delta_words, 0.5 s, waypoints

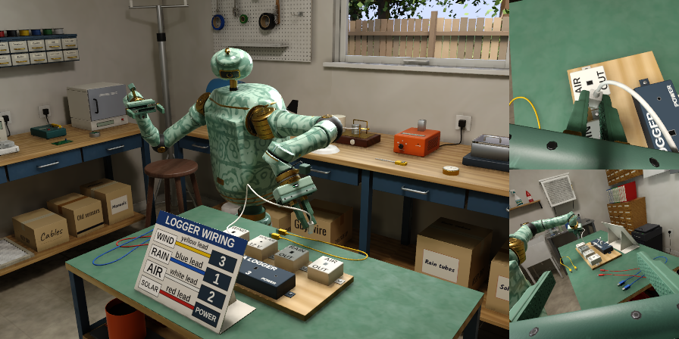R -439 360 1938, 47 9 -88, -88 6 -47, 110. L 135 553 1251, 37 80 -47, -89 16 -43, 15. Base. Camera 1603, -1 30 95, 100 3 0

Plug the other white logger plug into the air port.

R right 0 L right 36 down 48 near 30 tipnear 17 ccw 23 tipright 2 close 15 B500500500
